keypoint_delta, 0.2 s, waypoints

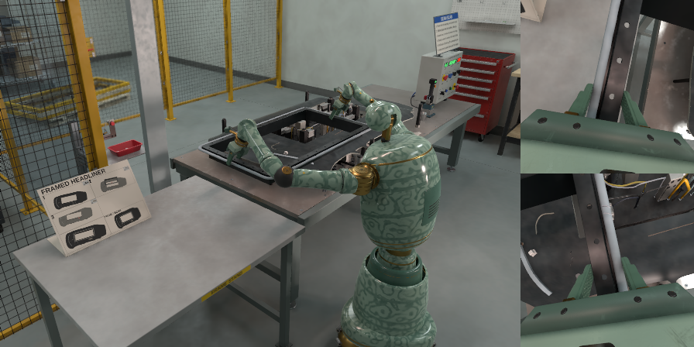R 443 818 2450, -34 88 33, 68 -1 73, 50. L -129 822 1814, -34 89 31, 68 0 74, 50. Base. Camera 1872, 0 44 90, 100 0 0

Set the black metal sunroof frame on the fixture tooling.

R501496499507499507493499492 L504495501491499493505498508 B515450500
